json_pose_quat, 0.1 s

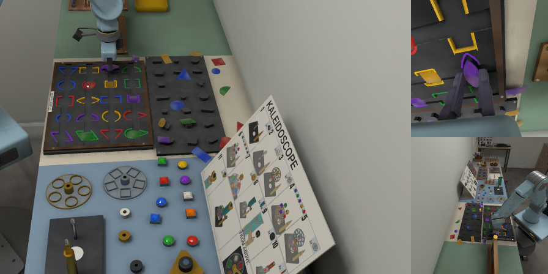R 514 -24 835, 0 1 -100, 58 82 1, 22. Base. Camera -188 -1061 1672, 56 48 -68, 71 -70 8
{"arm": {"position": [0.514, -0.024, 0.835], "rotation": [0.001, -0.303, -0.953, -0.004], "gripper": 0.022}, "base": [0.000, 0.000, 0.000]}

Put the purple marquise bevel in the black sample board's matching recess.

{"arm": {"position": [0.513, -0.025, 0.830], "gripper": 0.017}}
